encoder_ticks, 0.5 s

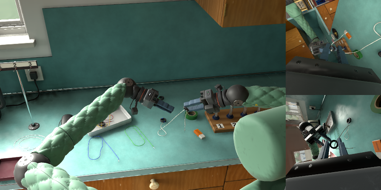R joints 84 59 -87 126 -108 25 86, 715 -84 146, 45 79 -42, 9 -51 -86, 28. L joints 76 38 -74 96 143 -72 -19, 722 -3 146, -50 -78 -37, 65 -6 -76, 25. Torso joints 630. Camera -200 372 889, 80 -22 -56, -28 -96 -2
3006,2725,1057,3481,821,2336,3022,28,2907,2482,1206,3142,3676,1228,1833,25,630

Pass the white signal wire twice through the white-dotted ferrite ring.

3005,2725,1057,3481,820,2335,3023,1,2876,2486,1223,3182,3638,1315,1761,25,631
